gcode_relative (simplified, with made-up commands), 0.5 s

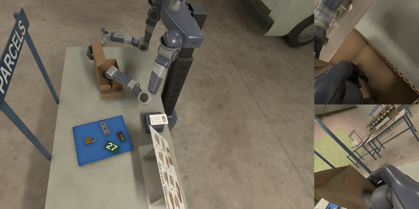R 518 -74 160, -11 98 -17, 99 12 1, 2, tips 16 46 119, 20 63 124, 4 64 124, -13 65 121, -27 67 109. L 431 44 18, 18 1 -98, -6 100 0, 20, tips 16 -24 124, 15 -73 125, 6 -44 74, -10 -40 66, -21 -39 59. Base. Camera 407 1045 1117, -22 -55 -80, -97 18 15

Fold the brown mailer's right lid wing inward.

T1 G91 G1 X3.4 Y3.5 Z-0.1 A-0.1 B0.1 C0.3 S0.0
T1 M100 (thumb) 1.1 6.3 -2.5
T1 M100 (index) 0.4 -4.6 -1.3
T1 M100 (middle) -0.1 -4.3 -2.0
T1 M100 (ring) 0.9 -7.5 -1.3
T1 M100 (little) 0.0 -3.8 0.0
T2 G91 G1 X0.0 Y0.0 Z0.0 A0.0 B0.0 C0.0 S26.3
T2 M100 (thumb) -1.0 5.6 0.6
T2 M100 (index) 0.4 -4.0 0.5
